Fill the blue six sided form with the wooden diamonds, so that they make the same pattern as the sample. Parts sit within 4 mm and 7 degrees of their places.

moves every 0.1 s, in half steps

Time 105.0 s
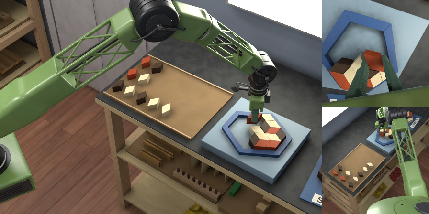C546 R575859583500600501513499599031e490721558

R504522502
R502518501
R500512500
R500508500500500500510
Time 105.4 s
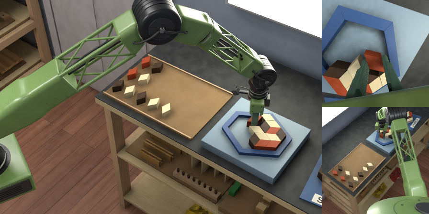C546 R576863583500600501513499599031e491724559

R500504500499500502508
hold
hold
R498498499498500499500
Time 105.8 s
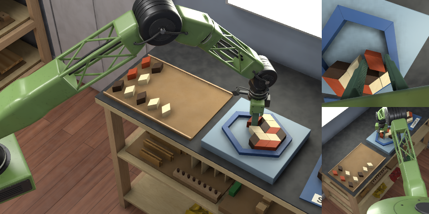C546 R575863583499600500513500599041e492725559

R487490500486500501500
R478480499471500503500
R485486499469498503500
R498498492474498502500
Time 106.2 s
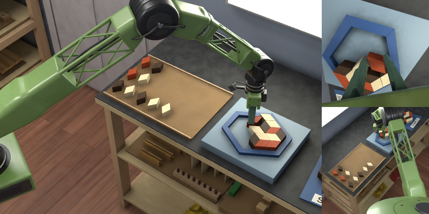C546 R572861583498599484512516598039e489724565

R511504479486500501500
R519500474
R519498478
R511502488
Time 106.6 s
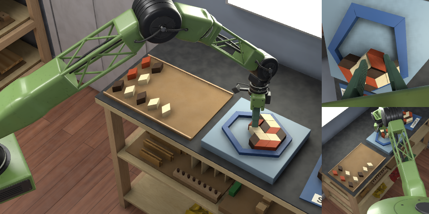C546 R576861578497598478512522597039e491727564

hold
R502500496
hold
hold
